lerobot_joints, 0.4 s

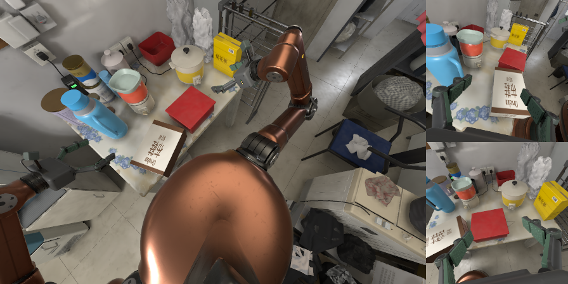R joints -14 67 76 137 -90 102 18, 337 -452 398, 74 -6 -67, 2 -99 11, 124. L joints 47 58 -21 104 -77 70 -36, 552 97 324, 20 -79 -58, -98 -22 -4, 124. Torso joints 370. Camera 75 -44 874, 22 -28 -93, -79 -62 0
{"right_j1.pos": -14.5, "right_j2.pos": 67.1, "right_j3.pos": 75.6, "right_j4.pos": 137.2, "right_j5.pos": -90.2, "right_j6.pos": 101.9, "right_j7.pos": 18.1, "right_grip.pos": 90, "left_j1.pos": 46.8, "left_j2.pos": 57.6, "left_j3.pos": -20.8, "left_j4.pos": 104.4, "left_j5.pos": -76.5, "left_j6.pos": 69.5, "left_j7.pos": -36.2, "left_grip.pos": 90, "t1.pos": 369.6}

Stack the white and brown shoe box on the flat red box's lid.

{"right_j1.pos": -14.1, "right_j2.pos": 70.7, "right_j3.pos": 62.4, "right_j4.pos": 132.4, "right_j5.pos": -87.2, "right_j6.pos": 90.6, "right_j7.pos": 4.6, "right_grip.pos": 58, "left_j1.pos": 44.9, "left_j2.pos": 60.7, "left_j3.pos": -20.8, "left_j4.pos": 109.0, "left_j5.pos": -77.6, "left_j6.pos": 69.9, "left_j7.pos": -32.6, "left_grip.pos": 58, "t1.pos": 369.3}
